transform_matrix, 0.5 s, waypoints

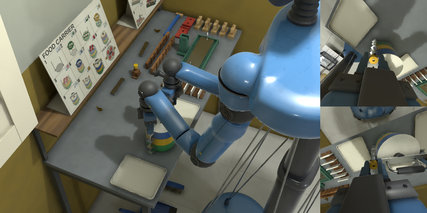R 466 -54 1002, -1 -1 -100, -2 100 -1, 25. L 471 106 1000, -1 1 -100, 68 -73 -1, 32. Base. Camera -155 964 2315, 37 -56 -74, -83 -56 0
right matrix: -1.000 -0.023 -0.006 0.466 -0.023 1.000 -0.010 -0.054 0.006 -0.010 -1.000 1.002; gripper: 0.025
left matrix: 0.730 0.684 -0.009 0.471 0.684 -0.730 0.010 0.106 0.000 -0.014 -1.000 1.000; gripper: 0.032
base: 0.000 0.000 0.000

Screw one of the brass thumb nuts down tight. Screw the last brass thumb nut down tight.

right matrix: -0.974 0.226 -0.008 0.466 0.226 0.974 -0.007 -0.056 0.006 -0.009 -1.000 1.002; gripper: 0.000
left matrix: 0.875 0.483 -0.006 0.471 0.483 -0.875 0.010 0.104 0.000 -0.012 -1.000 0.999; gripper: 0.000
